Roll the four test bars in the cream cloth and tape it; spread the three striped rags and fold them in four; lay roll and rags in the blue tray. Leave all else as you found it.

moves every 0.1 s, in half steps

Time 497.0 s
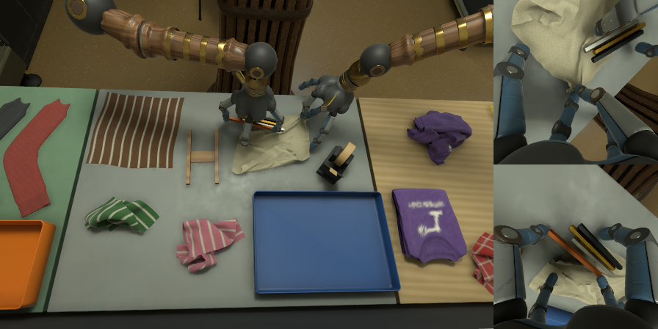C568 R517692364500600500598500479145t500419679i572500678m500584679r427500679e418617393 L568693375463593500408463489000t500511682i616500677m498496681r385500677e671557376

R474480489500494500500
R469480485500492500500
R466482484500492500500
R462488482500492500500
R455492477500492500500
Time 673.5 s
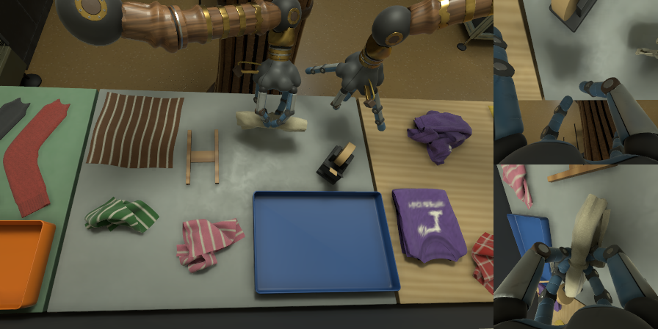C568 R533673355501583444569540560019t500481676i520509675m505520676r484491674e438590358 L591674377501600500430501429026t500523679i646500657m500477679r354500658e676545379

R497490492485500500500t500518489
R499492493487500499500
R499492493489500500500
R499494497491500501500
R498496499i474491484
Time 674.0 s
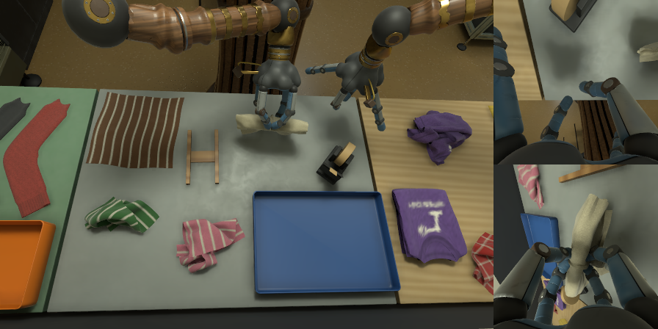C568 R533672353501577436569546556019t500481676i521509675m505520676r485491674e441590357 L591674377501600500430501429026t500523679i646500657m500477679r354500658e676545379

hold
R497494501498500499500
hold
hold
hold
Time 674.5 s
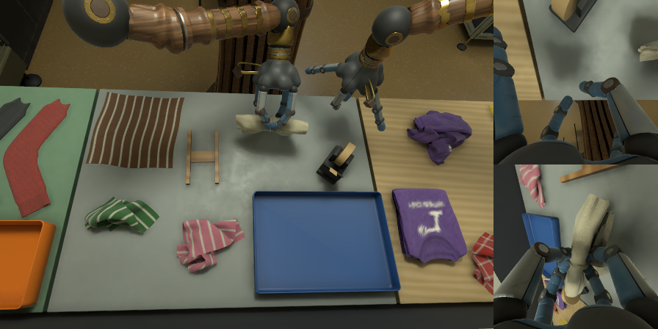C568 R533671352501576435569546556019t500481676i521509675m505520676r485491674e441590357 L591674377501600500430501429026t500523679i646500657m500477679r354500658e676545379

hold
hold
hold
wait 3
R499496493498500499500
R499498482496500500500
